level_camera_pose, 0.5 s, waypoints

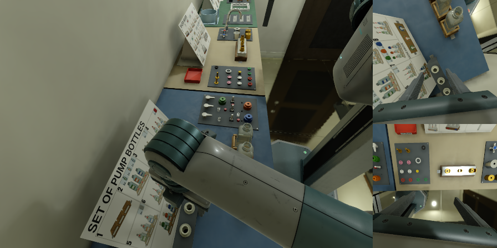R 412 385 1045, 0 100 0, 36 0 93, 128. L -29 470 131, 0 100 0, 86 0 -50, 72. Base. Camera 662, -5 77 64, 100 7 0
R603596511500600500536500593128 L493618283500600500586500450072 B500500500

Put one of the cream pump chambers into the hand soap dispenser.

L493628283500600500586500449037
